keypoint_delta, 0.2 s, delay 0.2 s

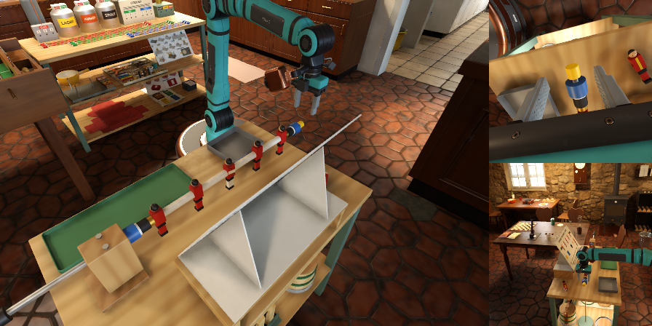R 211 481 835, 0 100 1, 69 0 -72, 62. Base. Camera 672, 0 66 75, 100 0 0

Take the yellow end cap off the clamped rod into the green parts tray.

R488563489500500499500499499 B500500500
